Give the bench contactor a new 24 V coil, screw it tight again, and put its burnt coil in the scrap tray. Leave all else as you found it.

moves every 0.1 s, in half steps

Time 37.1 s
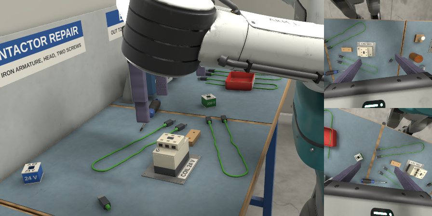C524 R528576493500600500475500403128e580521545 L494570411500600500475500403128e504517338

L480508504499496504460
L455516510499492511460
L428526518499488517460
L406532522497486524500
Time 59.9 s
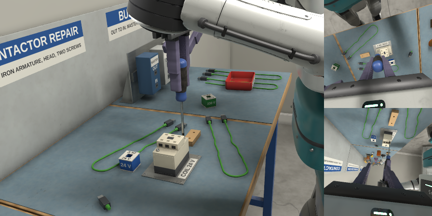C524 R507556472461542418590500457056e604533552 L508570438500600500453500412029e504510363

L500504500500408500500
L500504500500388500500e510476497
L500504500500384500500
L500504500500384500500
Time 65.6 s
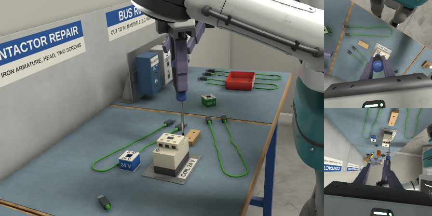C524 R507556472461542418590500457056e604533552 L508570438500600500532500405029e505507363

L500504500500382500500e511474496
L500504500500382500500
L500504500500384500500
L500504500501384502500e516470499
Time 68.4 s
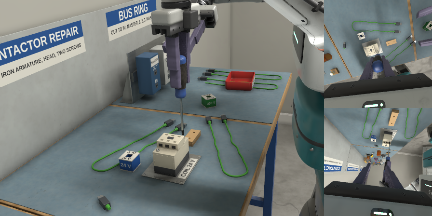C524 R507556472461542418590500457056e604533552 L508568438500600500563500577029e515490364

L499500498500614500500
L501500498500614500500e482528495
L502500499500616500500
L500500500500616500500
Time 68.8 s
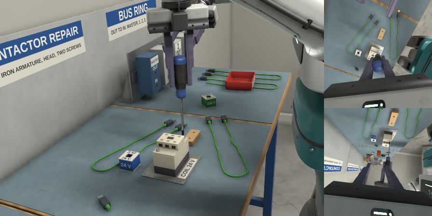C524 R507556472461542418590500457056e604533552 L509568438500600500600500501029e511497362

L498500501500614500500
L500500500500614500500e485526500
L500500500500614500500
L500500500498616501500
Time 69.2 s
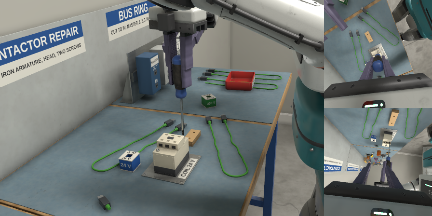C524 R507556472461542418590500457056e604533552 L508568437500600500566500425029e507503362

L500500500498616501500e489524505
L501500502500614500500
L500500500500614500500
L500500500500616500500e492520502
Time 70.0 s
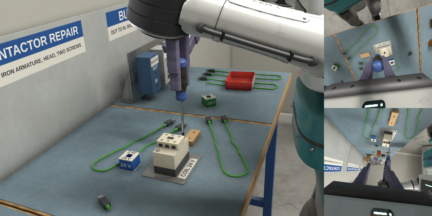C524 R507556472461542418590500457056e604533552 L508570438500600500453500412029e503512363

L500504500500408500500
L500504500500388500500e510476497
L500504500500384500500
L500504500500382500500
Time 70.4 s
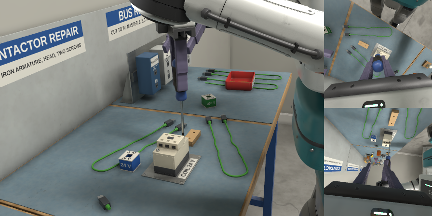C524 R507556472461542418590500457056e604533552 L508570438500600500532500405029e505508363

L500504500500382500500
L500504500500384500500e511472496
L500504500501384502500
L500504500501382502500
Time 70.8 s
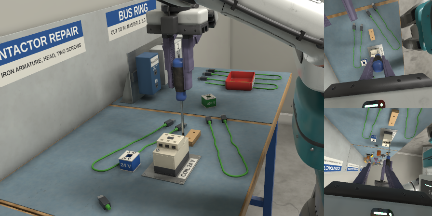C524 R507556472461542418590500457056e604533552 L509570437500600500593500463029e507502363

L500504500500382500500
L500504500500384500500e519468500
L501504502501384502500
L501504502501384502500
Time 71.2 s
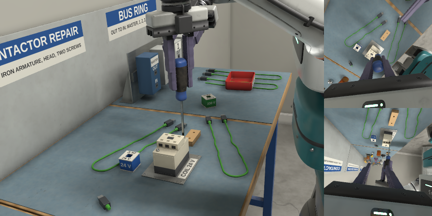C524 R507556472461542418590500457056e604533552 L509570438500600500588500548029e511496363

L498504501500382500500
L498504501500382500500e525466507
L500504500501384502500
L501504502499384502500
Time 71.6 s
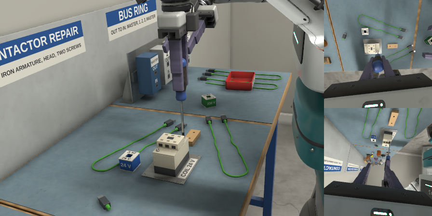C524 R507556472461542418590500457056e604533552 L509570438500600500520500598029e516489364

L498504501500384500500
L498504501500384500500e534466515
L498504501500382500500
L500504500498382501500
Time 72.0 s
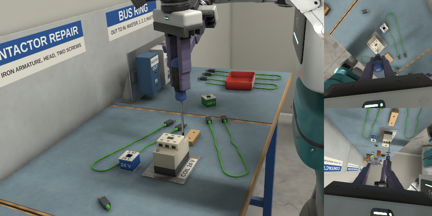C524 R507556472461542418590500457056e604533552 L508570438500600500438500579029e523482367

L500504500498392501500
L500504500501432502500
L500504500500474500500
hold
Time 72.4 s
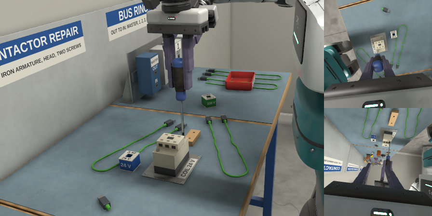C524 R507556472461542418590500457056e604533552 L508570438500600500412500547029e528478369

hold
L500496500
L500488500500508500500
L500488500500548500500
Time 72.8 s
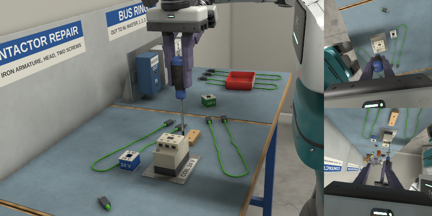C524 R507556472461542418590500457056e604533552 L508568438500600500416500554029e528478369

L500496500500590500500
L500500500500610500500
L500500500500614500500e470526484
L500500500500614500500
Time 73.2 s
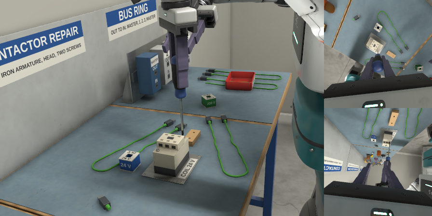C524 R507556472461542418590500457056e604533552 L508568438500600500482500598029e521484366

L502500499500614500500
L499500498500614500500
L499500498500616500500
L500500500500616500500e477530492
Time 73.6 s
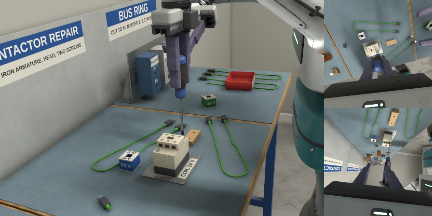C524 R507556472461542418590500457056e604533552 L508568438500600500564500577029e514491363

L502500499500614500500
L502500499500614500500
L500500500499614498500
L498500501499614498500e485526498
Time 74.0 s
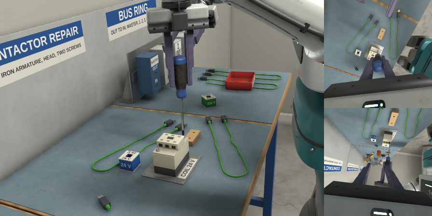C524 R507556472461542418590500457056e604533552 L509568438500600500600500502029e510498362

L498500501500614500500
L500498500500616500500
L500500500500616500500
L500500500500614500500
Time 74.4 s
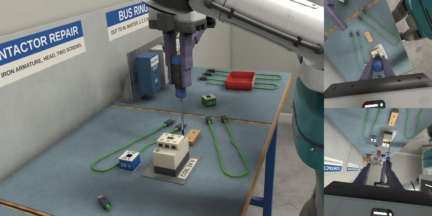C524 R507556472461542418590500457056e604533552 L508568438500600500566500425029e506504362

L500500500500614500500e490522503
L500500500500616500500
L498500501500616500500
L500500500498614501500e493518504
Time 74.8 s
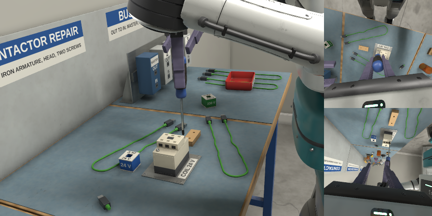C524 R507556472461542418590500457056e604533552 L508568438500600500485500401029e504510363

L500502500498606501500
L501508502500568500500
L501514502500516500500
L500510500500456500500
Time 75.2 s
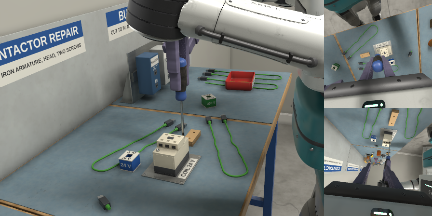C524 R507556472461542418590500457056e604533552 L508570438500600500453500412029e503513364

L502504499500408500500
L499504498500388500500e508476493
L500504500500384500500
L500504500500382500500
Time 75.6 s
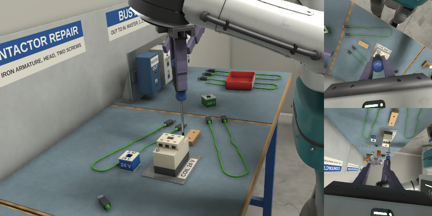C524 R507556472461542418590500457056e604533552 L508570438500600500532500405029e505508363

L502504499500382500500
L502504499501384502500e511474495
L500504500500384500500
L500504500500382500500
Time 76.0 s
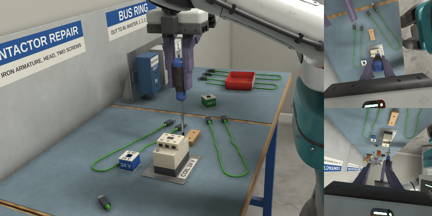C524 R507556472461542418590500457056e604533552 L508570437500600500593500463029e507503363

L500504500500382500500e516470499
L500504500501384502500
L500504500501384502500
L501504502500382500500
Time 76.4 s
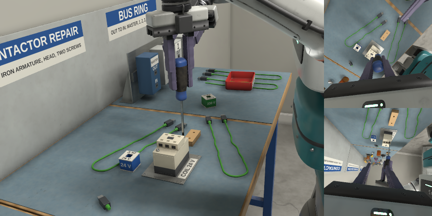C524 R507556472461542418590500457056e604533552 L509570437500600500588500547029e510497363

L499504502500382500500e522466504
L500504500500384500500
L500504500501384502500
L500504500501382502500
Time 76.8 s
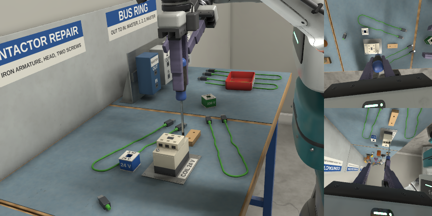C524 R507556472461542418590500457056e604533552 L509570438500600500521500598029e515490364

L498504501500382500500e531464512
L498504501500384500500
L499504502498384501500
L499504502498382501500
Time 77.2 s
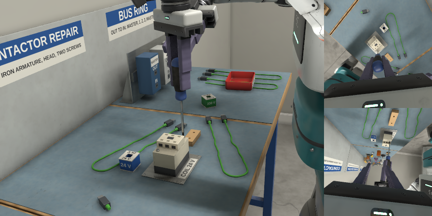C524 R507556472461542418590500457056e604533552 L509570438500600500438500579029e521483366

L500502500500390500500
L499496498501432502500
L500488500501484502500
L500488500500544500500
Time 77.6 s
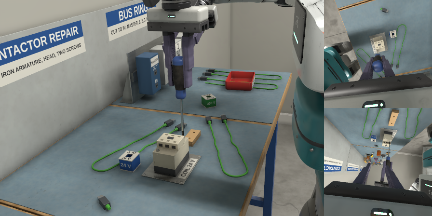C524 R507556472461542418590500457056e604533552 L509568438499600500416499554029e526479368

L500494500500590500500
L500500500500610500500
L500500500500614500500e469530488
L500500500500614500500
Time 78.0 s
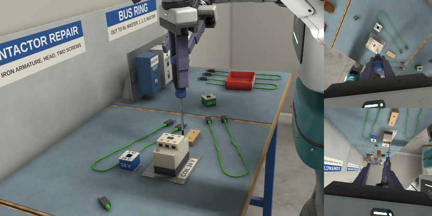C524 R507556472461542418590500457056e604533552 L509568438500600500482500598029e520485365

L500500500500614500500
L499500498500614500500
L499500498500614500500
L500500500500616500500e480528496
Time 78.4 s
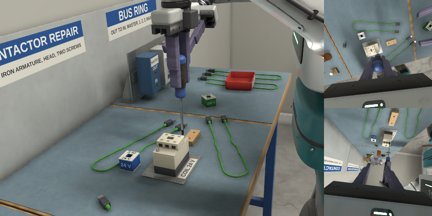C524 R507556472461542418590500457056e604533552 L508568438500600500563500578029e513493363

L500500500500616500500
L500498500500614500500
L500500500500614500500
L500500500500614500500e485526500
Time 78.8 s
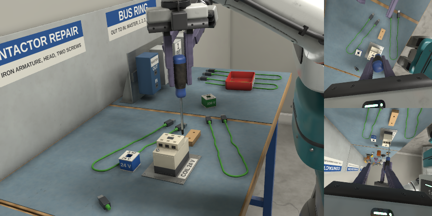C524 R507556472461542418590500457056e604533552 L508568438500600500600500502029e509499362

L500500500500614500500
L500500500500616500500
L500500500500616500500
L500500500498614501500e490520503
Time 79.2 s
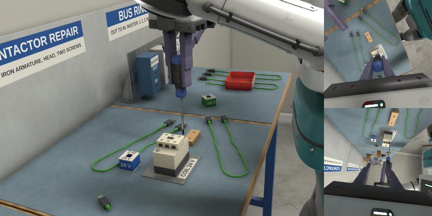C524 R507556472461542418590500457056e604533552 L508568438500600500566500425029e506505362

L500500500498614501500
L500500500500616500500
L498500501500616500500
L500500500500614500500e495518504
